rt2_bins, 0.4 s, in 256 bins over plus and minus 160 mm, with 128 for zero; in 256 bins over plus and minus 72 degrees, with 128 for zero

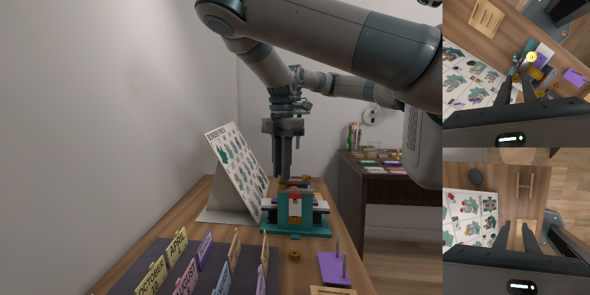R 453 -272 176, 0 1 -100, -100 -8 0, 32. L 437 0 138, 0 0 -100, -79 61 0, 25. Camera 281 793 363, 39 -90 -17, -92 -39 -3

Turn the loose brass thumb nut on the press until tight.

0 128 128 128 128 128 128 190 128 128 128 128 127 43 255
